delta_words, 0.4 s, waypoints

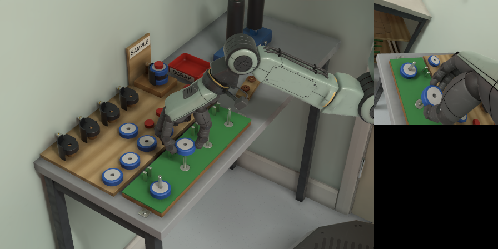R -6 974 1089, 0 100 0, -100 0 -9, 41, tips 20 25 149, 31 85 150, 8 86 150, -13 52 67. Base. Camera 1071, 0 64 77, 100 0 0

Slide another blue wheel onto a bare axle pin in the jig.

R down 14 close 15t501519496i499490498m500490497r500500500 B500500500
